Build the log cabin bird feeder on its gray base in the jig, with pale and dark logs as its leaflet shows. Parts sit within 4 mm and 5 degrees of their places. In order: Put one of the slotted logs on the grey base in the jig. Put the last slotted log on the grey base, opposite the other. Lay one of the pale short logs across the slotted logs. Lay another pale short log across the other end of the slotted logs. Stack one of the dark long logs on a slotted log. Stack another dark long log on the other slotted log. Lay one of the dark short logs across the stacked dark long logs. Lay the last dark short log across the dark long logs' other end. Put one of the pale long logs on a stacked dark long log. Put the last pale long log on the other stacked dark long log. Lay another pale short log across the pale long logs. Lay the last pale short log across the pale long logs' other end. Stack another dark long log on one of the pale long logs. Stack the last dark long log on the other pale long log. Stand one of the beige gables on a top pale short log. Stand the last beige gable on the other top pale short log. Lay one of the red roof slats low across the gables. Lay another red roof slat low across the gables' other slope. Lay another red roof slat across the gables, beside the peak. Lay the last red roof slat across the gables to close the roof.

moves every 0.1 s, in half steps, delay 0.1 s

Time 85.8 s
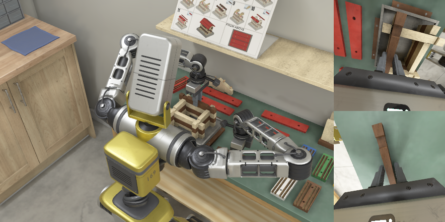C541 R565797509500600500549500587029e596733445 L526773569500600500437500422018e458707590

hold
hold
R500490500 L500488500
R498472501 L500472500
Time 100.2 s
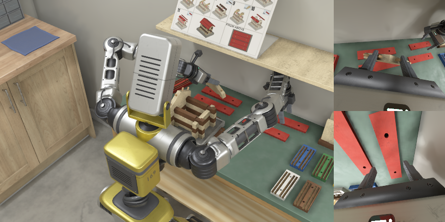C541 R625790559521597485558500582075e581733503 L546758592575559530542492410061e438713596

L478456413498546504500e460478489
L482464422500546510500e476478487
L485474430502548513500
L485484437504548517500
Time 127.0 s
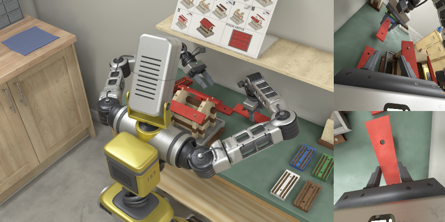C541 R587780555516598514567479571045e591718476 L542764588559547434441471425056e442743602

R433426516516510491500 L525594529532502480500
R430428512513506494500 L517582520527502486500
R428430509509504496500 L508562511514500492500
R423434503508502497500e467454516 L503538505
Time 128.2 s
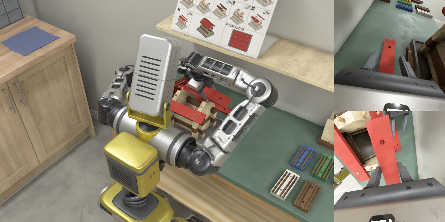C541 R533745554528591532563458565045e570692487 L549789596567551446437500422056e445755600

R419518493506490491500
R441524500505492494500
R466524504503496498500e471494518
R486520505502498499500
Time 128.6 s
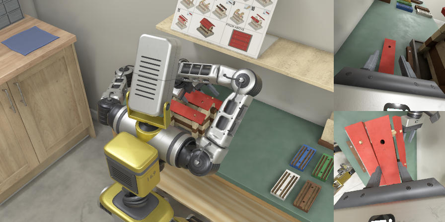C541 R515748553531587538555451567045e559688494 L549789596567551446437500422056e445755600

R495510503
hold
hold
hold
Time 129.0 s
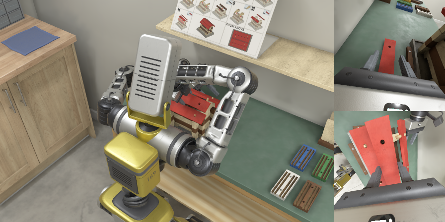C541 R513751553531587539555450567045e556687496 L549788596567551446437500422056e445755600

R501504502500498500500 L497506500500498500500
R501508502 L497514500
R502510503500498500500 L498520501
R503510505 L500520500
R505510504 L500520500
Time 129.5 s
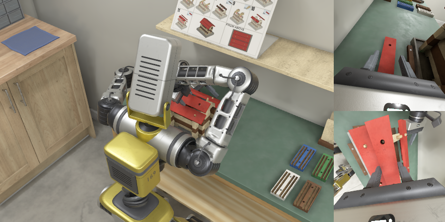C541 R514752554531587539554450568045e557688496 L548791596567551447438500422056e444756600

R505510504 L500520500
R503508505 L500516500
R502506503 L500510500
hold
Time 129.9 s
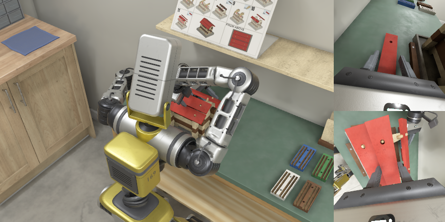C541 R515754555531587539554450568045e558689497 L548795596567551447438500422056e445758599

hold
L500500500
hold
R500500500500500500511 L500500500500500500460
L500500500500500500460
L500500500500500500460
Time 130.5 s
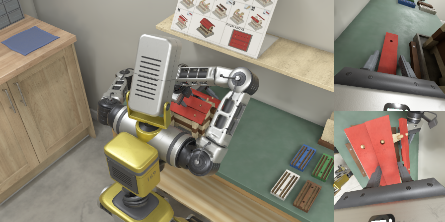C541 R515755555531587539554450568049e558689497 L548796596567551447438500422046e445759599

L500500500500500500490
R499498498 L500498500500500500490
R498488494 L500484500500500500490
R501476487 L499464498498500501500
R518472480 L494444495495500503500
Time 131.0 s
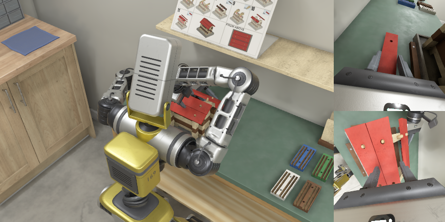C541 R515754555531587539554450568056e558689497 L548795596567551446438500422045e445758600

R542472476 L490428490490500507500
R564470469 L485416482484502512500e493452507
R578466465 L480412475478502513500
R587466463 L476412473476500515500
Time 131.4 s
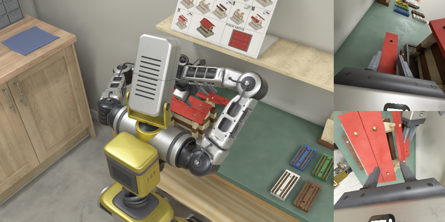C541 R523747549531587540554450568056e565689488 L546780594564551442438491422045e443750601

R588468465e557520418 L474414470476500515500
R589472464e550524418 L469418463476500515500
R587472463 L463424455473500514500
R583474466 L458438444471500511500
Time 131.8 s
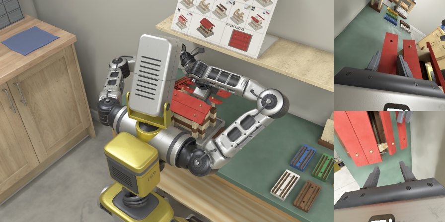C541 R542740541530587540554450568056e578693470 L540761587559547434440470426045e439742602

R576480469 L455452436474498508500
R559488476 L457466440485500510500
R541494481 L462474446496504515500
R520498491 L471490459502506513500
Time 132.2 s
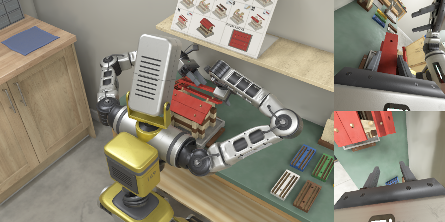C541 R558736534530587540554450568056e585701456 L531750574556539427444453432045e430740601

R508500497 L482504474503506508500
L491506487502504503500
hold
hold
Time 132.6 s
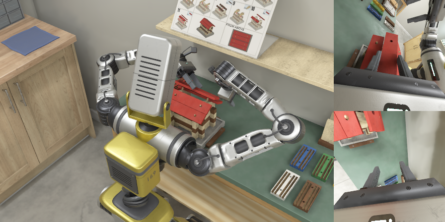C541 R561736533531587540553450568056e586703454 L526749567550544426445450433045e428738601

hold
L498506501500498500500
L496510498
L496510498
L496510498500498500500
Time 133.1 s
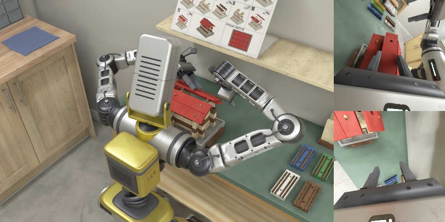C541 R561736533531587539554450568056e586703454 L526750567551545426446450432045e427738601

L495510496e492498499
L497510495e494498499
L497508495e497500500
L498506497
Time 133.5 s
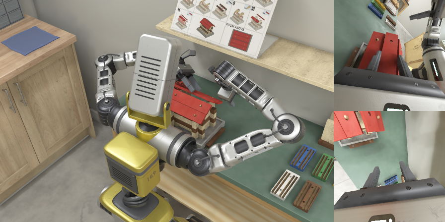C541 R561736533531587539554450568056e586703454 L525752566552545427447450432045e425738601

hold
L500502500
hold
hold
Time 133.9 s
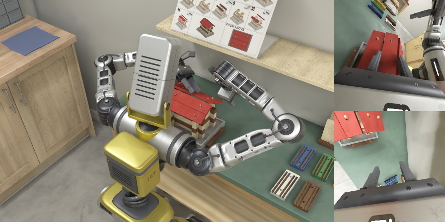C541 R561736533531587539554450568056e586702454 L524753566552545427446450432045e425738601

L500500500500500500511
hold
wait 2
L500498500
L502488503499500498500
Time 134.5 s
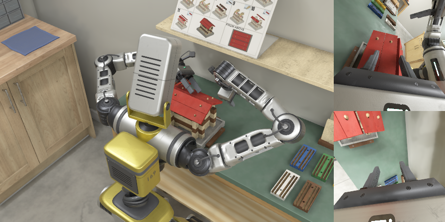C541 R561736533531587539554450568056e586702454 L524753566552545427447450432056e425738601

L501476502
L492472489499498496500
L482470474499496496500
L474456467
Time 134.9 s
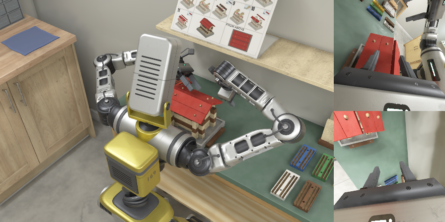C541 R561736533531587539554450568056e586702454 L523748564553543427446451431056e424737601

L472438464
R500500500 L470428460501502502500
L466424458500504503500
L466428458500502503500e486464490
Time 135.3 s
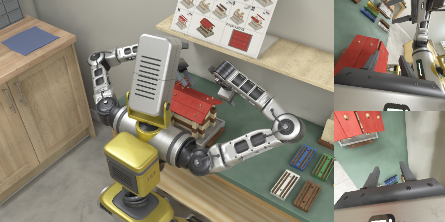C541 R561736533531587539554450568056e586702454 L517734556553543427446451431056e419733599

L468438461500502503500e487464489
L473456465500502503500e490478493
L480472475
L489486488
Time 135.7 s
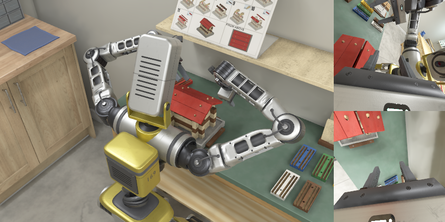C541 R561736533531587539554450568056e586703454 L510722548552544427447450432056e416726597

hold
L500500500
hold
hold
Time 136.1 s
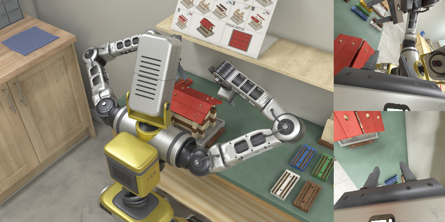C541 R561736533531587539554450568056e586702454 L509721547552544427447450432056e415726597

hold
hold
hold
hold
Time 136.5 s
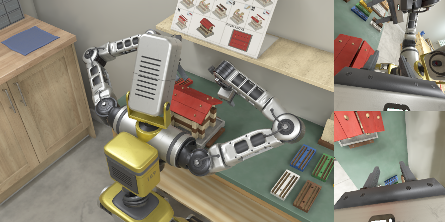C541 R561736533531587539554450568056e586702454 L509721547552544427446450432056e415726597

done
